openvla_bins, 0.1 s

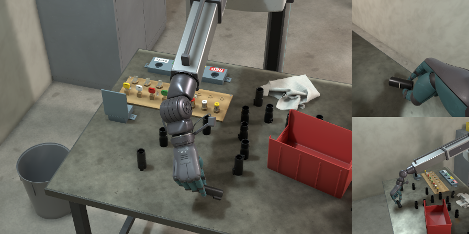R 74 197 1511, 35 74 58, -9 64 -76, 4, tips 15 28 122, 16 63 122, 7 31 72, -8 28 66, -17 31 57. Base. Camera 1192, -3 -75 -66

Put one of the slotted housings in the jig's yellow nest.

129 116 132 128 107 141 0 128 128 128 128 128 128 128 128 128 128 128 128 128 128 128 128 128 128
